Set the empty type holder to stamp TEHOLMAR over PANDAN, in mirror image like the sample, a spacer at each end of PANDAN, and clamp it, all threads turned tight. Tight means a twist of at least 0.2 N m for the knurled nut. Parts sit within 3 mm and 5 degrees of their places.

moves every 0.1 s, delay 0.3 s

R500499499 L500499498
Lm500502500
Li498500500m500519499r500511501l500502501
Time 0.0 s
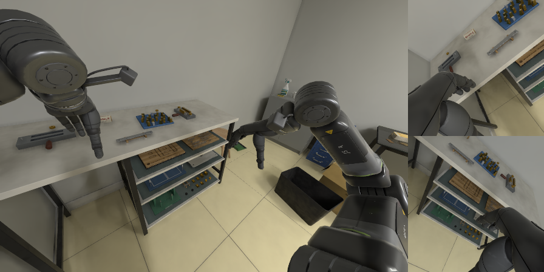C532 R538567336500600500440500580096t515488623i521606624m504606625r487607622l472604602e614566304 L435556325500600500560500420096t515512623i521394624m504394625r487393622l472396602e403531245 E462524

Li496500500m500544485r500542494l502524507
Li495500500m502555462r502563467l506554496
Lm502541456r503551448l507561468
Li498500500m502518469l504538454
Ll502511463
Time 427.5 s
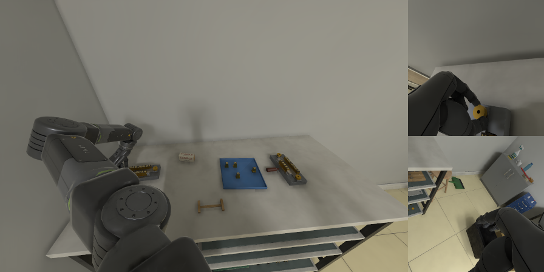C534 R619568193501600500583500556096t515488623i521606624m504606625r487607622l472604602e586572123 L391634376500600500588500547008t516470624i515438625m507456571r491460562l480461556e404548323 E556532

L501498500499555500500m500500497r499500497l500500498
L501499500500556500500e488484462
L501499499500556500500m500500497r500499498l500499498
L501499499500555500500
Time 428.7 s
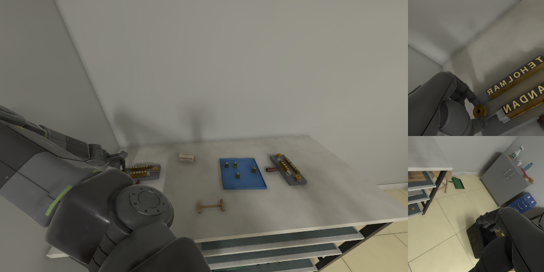C534 R619568193500600500583500556096t515488623i521606624m504606625r487607622l472604602e586572123 L392634376499600499503500400008t516469624i515437625m507455563r490458556l478459551e402526305 E556532

hold
hold
hold
L500498500500498501500t500492498i502509498
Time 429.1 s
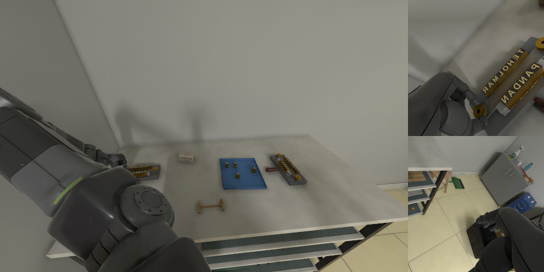C534 R619568193501600500583500556096t515488623i521606624m504606625r487607622l472604602e586572123 L391634376500600500487500401008t516469624i515437625m507455563r490458556l478458551e404525309 E556532

L500497500500495501500t500499500i500501500
L500496500500488500500t500501500i500499500
L500495500500479500500t500501500i499499500
L501495500500468500500t500502500i500498500
L502496500500460500500t500502500i500498500e481518468
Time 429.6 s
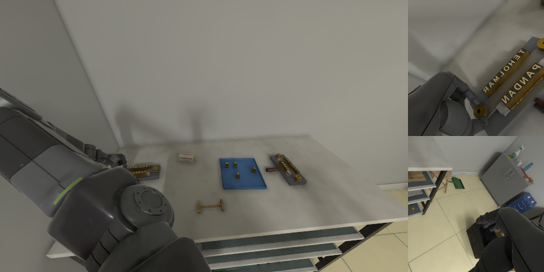C534 R619568193500600500583500556096t515488623i521606624m504606625r487607622l472604602e586572123 L391634376499600500491500400010t516471624i516436626m507455563r490458556l478458551e404525307 E556532

L503498500500455500500t500504500i500496500m500501504r500500503l500502503e480527473
L502499500500452501500t499503500m500502507r500501503
L501499501500448501500m499501509r500502507l501502506
L501499501500445501500l500500504
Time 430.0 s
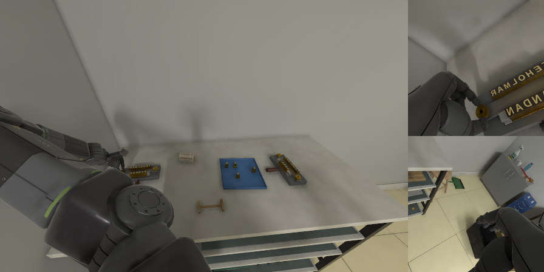C534 R619568193500600500583500556096t515488623i521606624m504606625r487607622l472604602e586572123 L391633376500600500535500406014t516473624i515433626m507455563r490458556l478458551e397530298 E556532

L501500501500444501500i500500499l501500502e506515533
L501500500500444501500m500500502r500500502l500500502
L500500500499444501500m500500502r500500502e511519537
L500499500499444501500
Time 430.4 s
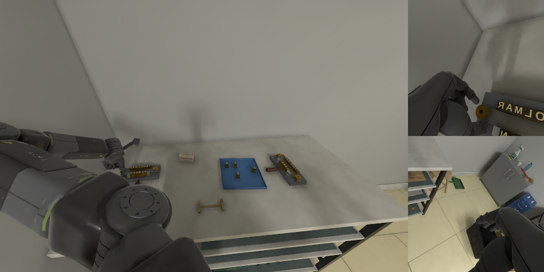C534 R619568193500600500583500556096t515488623i521606624m504606625r487607622l472604602e586572123 L391632376501600500588500452017t515475624i515430626m506457572r490460563l478460557e397538305 E556532

L501499501499444501500r500500502l500500501e514522535
L502499501500443501500
L502500501500444500500l501500501
L501500500500445500500l501501501e515519526
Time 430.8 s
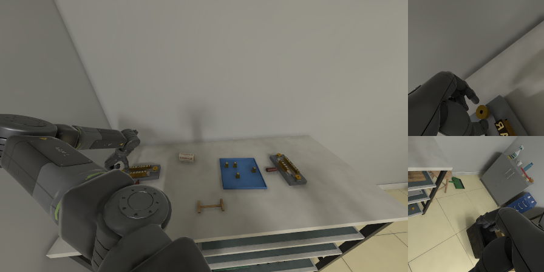C534 R619568193500600500583500556096t515488623i521606624m504606625r487607622l472604602e586572123 L391632376500600500596500526017t515475624i515430625m506457574r490460565l478460558e402545318 E556532

L501500500500450500500
L501500500500457501500
L501501500500468501500
L501503500500480500500
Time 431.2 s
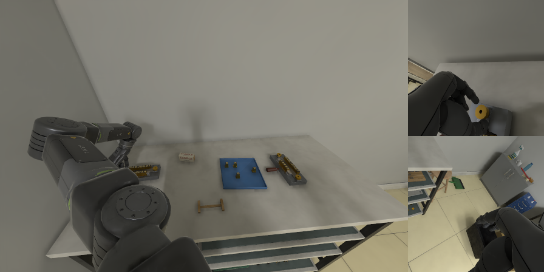C534 R619568193500600500583500556096t515488623i521606624m504606625r487607622l472604602e586572123 L391633376500600500552500586017t515475624i515430625m506457574r490460566l479461559e408553328 E556532

L501502500500490500500
hold
hold
hold
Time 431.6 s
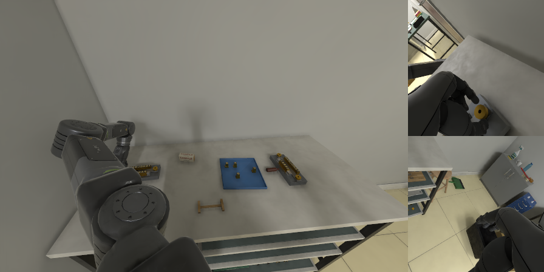C534 R619568193501600500583500556096t515488623i521606624m504606625r487607622l472604602e586572123 L391634376500600500514500599017t515475624i515430625m506457574r490460566l479461559e411556333 E556532

Lt500495500i500504500
hold
L500499500500501499500t500495500
L500498500500504499500t500495500i500504500
L501498500500512500500t500501500e495498493
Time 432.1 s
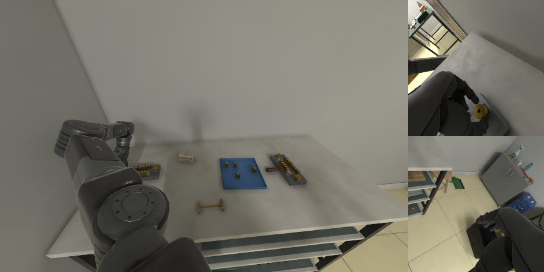C534 R619568193500600500583500556096t515488623i521606624m504606625r487607622l472604602e586572123 L391634376499600500513500599014t515473625i515432625m506457574r490460566l479461559e411556333 E556532

L501499499500523500500t500501500i500501500
L501499499500537500500t500493498i500505499r500500499
L501499499500548500500t501486496i502511497m500500497r500500497l500500498e486483480
L502498499500554501500t501483495i502513496l501500497
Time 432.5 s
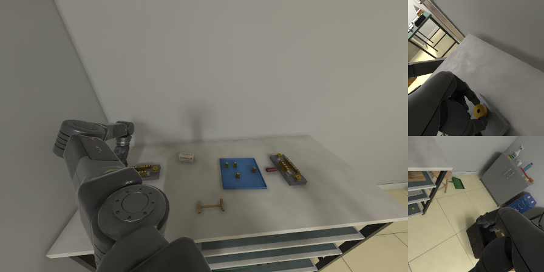C534 R619568193500600500583500556096t515488623i521606624m504606625r487607622l472604602e586572122 L391634376500600500524500597011t516471625i515434626m506457574r490460566l479461559e409555331 E556532

L501498499500555500500t500482494i502514495m500500497r500500497e483481471
L501498499500556500500m500500497r500500497l501499497
L501498498500556500500i502514495m500500497e485481468
L501498498500556500500t499483495m500500497r500500497l500500498
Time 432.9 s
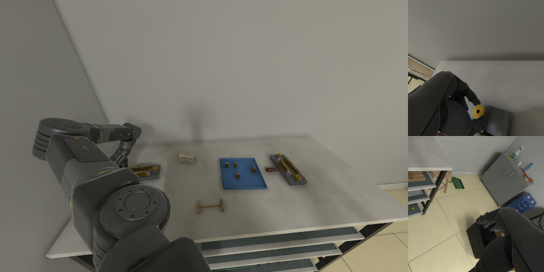C534 R619568193501600500583500556096t515488623i521606624m504606625r487607622l472604602e586572122 L391634376500600500577500564008t517470624i516436625m506457571r491460563l479461557e404548322 E556532

L500498498500555500500m500500497r499500497l500500498e487481463
L500498498500555500500
L500498498501555500500m500500497r500499497l500499498e490485461
L499498499501555500500
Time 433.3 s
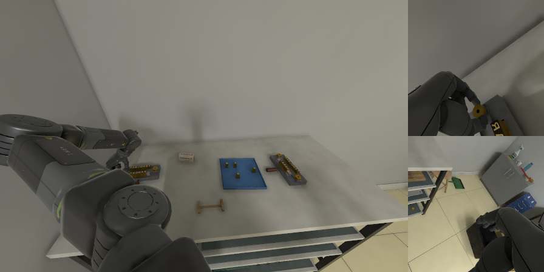C534 R619568193500600500583500556096t515488623i521606624m504606625r487607622l472604602e586572123 L391634376501600500600499493008t517469624i516436625m506457568r491460560l479461555e399540310 E556532

L499499499501556500500
L499498499500553501500t498483495m500499498r499499499l500499499
L498498499500549501500
L498498500500535500500
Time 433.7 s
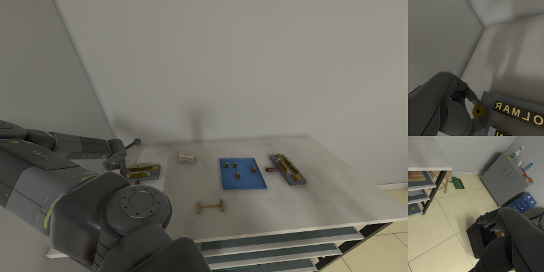C534 R619568193500600500583500556096t515488623i521606624m504606625r487607622l472604602e586572123 L392634376501600500568500427008t517469624i516436625m506457565r491459557l479460552e396534298 E556532

L498498500500521500500i502515495m500499499r500498499l500499499
L498498500501513500500
L498498500501511500500
L498498500500510500500
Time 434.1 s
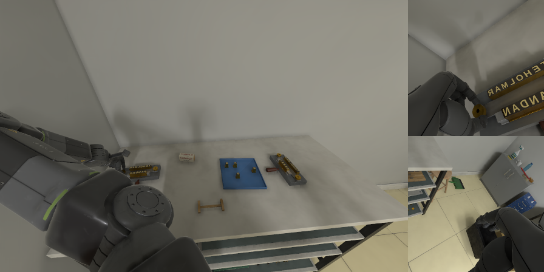C534 R619568193500600500583500556096t515488623i521606624m504606625r487607622l472604602e586572123 L392634376500600499516499401008t516469624i516436625m506456563r490459557l478459551e401527303 E556532

L498498501500510500500
L498498501500511500500
L498498501500512500500
L498498501500508500500
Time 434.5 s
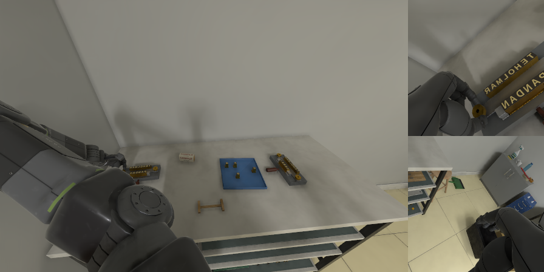C534 R619568193501600500583499556096t515488623i521606624m504606625r487607622l472604602e586572123 L392634376500600500501500400008t516468624i516435625m506455562r490457556l478458551e403526306 E556532

hold
hold
L498498501500498501500t499488496i501512497
L498497501500495501500t500496499i501504499
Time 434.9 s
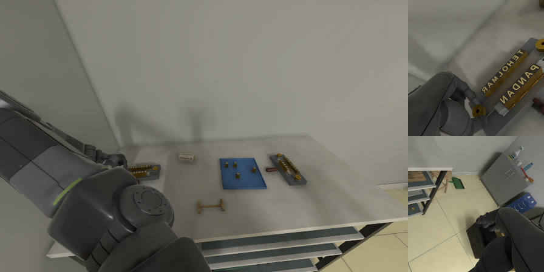C534 R619568193500600500583500556096t515488623i521606624m504606625r487607622l472604602e586572123 L392634376501600500487500401008t516468624i516436625m506455562r490457556l478458551e403526308 E556532

L498495501500487500500t500501500i500499500
L498494501501478500500t500501500i500499500
L499495501501468500500t500501500i500499500
L501496500500460500500t500501500i500498500
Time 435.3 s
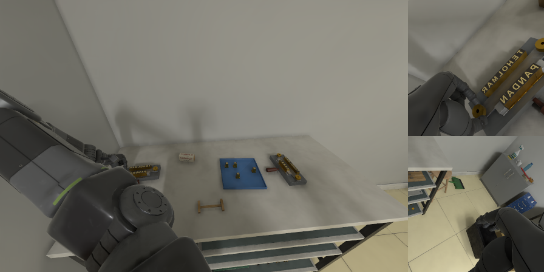C534 R619568193500600500583500556096t515488623i521606624m504606625r487607622l472604602e586572123 L392634376500600500490500400010t516469625i516435625m506455562r490457556l478458551e403525307 E556532

L502498500499454500500t500502500e482526476
L501499500499451501500t500503500i500499500m500500501r500500501l500500501
L501500501500448501500t499504500i499500500m500501505r500502504l500502504
L501500501500445501500i499499500m500502507r500501503l500501503
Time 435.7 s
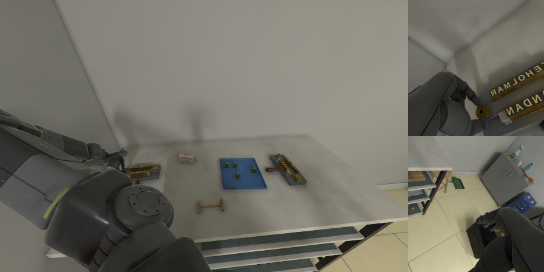C534 R619568193500600500583499556096t515488623i521606624m504606625r487607622l472604602e586572123 L391633376501600500536500407013t516471625i516433625m506455562r490457556l478458551e397531297 E556532

L501500501500444501500m500502508r500502506l500501504e506515534
L500499500499444501500m500500506
L501499500499443500500m500499505r500500504l501502504e511519538
L501500500499444500500m500500502r500500502
